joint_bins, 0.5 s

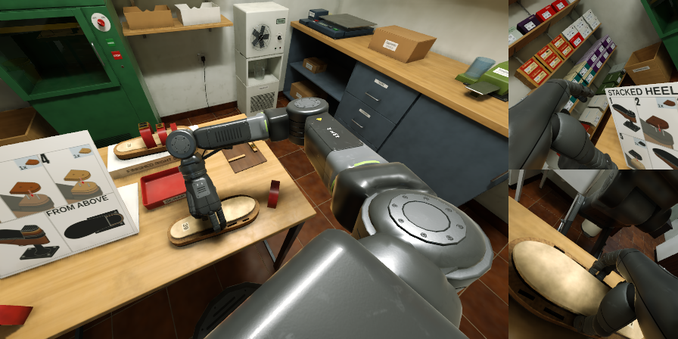R joints 78 34 -90 98 114 -93 -103, 332 -122 43, -3 -1 -100, -97 22 2, 64, tips 15 8 125, 24 87 126, 6 86 125, -11 43 56, -22 42 51. L joints 99 61 -70 122 43 -103 75, 497 327 343, 36 20 -91, -79 -45 -41, 96, tips 15 12 123, 24 -106 124, 7 -106 125, -10 -40 66, -22 -39 60. Torso joints 287. Base. Head -38 48. Camera 75 -47 552, 49 -41 -77, -61 -79 3

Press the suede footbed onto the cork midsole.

131 129 130 130 131 126 131 181 128 127 128 128 127 128 128 128 128 128 128 131 128 127 130 128 128 128 128 128 128 128 254 128 128 128 128 128 128 128 128 128 128 128 128 128 128 128 128 128 128 128 128 128
